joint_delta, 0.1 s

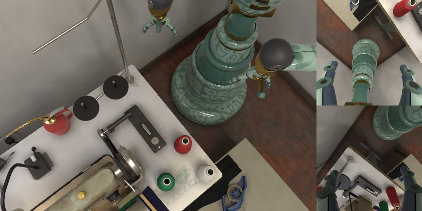R joints 17 117 -39 144 89 -56 -49, 198 -301 251, -1 0 -100, 0 100 0, 83, tips 0 -50 96, 0 49 97. L joints 87 14 -78 98 -94 101 -6, 357 -36 309, 0 0 -100, 0 -100 0, 83, tips 0 50 96, 0 -49 97. Torso joints 450. Camera 653 -252 1004, -28 -3 -96, -12 99 0

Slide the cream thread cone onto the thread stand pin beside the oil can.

R505507507500516497492500 L511500503504507503506500 T476
